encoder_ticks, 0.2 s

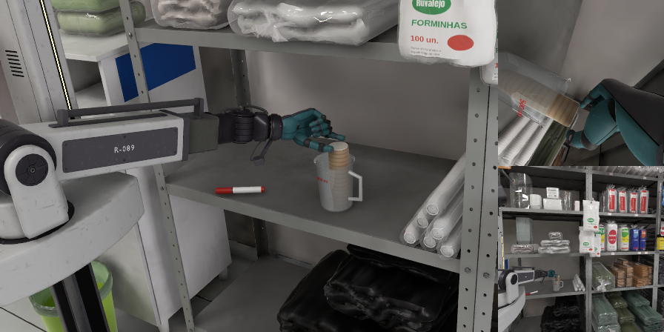R joints -79 76 69 -89 -36 18, 334 649 805, 96 7 -26, -7 100 1, 27, tips 15 13 122, 15 77 123, 7 32 70, -7 29 65, -17 31 56. Torso joints 507. Camera 978 -491 1400, -56 70 -44, 81 58 -11
1153,2911,69,1031,1642,2249,27,15,13,122,15,77,123,7,32,70,-7,29,65,-17,31,56,507

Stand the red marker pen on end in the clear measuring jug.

1144,2956,59,1227,1646,2117,37,15,7,122,15,86,123,7,33,77,-8,30,70,-18,31,61,507
